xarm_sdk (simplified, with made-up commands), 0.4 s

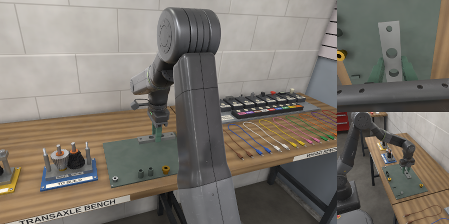R 571 -55 71, 0 0 -100, 100 -3 0, 33. Base. Camera -138 215 564, 82 -36 -45, -38 -92 6
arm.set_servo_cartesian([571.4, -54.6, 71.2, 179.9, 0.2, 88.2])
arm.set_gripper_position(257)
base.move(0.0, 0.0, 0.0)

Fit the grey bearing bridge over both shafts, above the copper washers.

arm.set_servo_cartesian([566.7, 29.1, 117.2, 180.0, 0.1, 88.2])
arm.set_gripper_position(0)
base.move(-0.1, 0.2, 0.0)
